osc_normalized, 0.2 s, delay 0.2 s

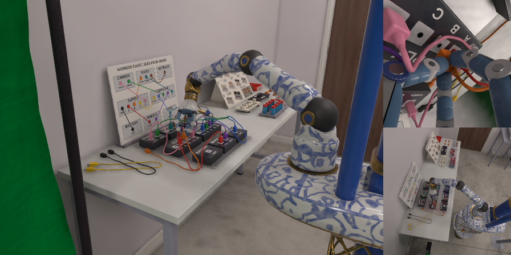R 609 -65 878, -13 56 -82, -24 78 58, 6, tips 0 -7 143, 13 4 146, -12 3 146. Base. Camera -92 1018 1375, 49 -80 -34, -85 -52 0

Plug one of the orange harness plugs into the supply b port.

[0.044, 0.013, 0.005, 0.000, 0.000, 0.000, 1.00, 0.000, 0.000, 0.000, 0.000, 0.000, 0.000, 0.000, 0.000, 0.000, 0.000, 0.000, 0.000]
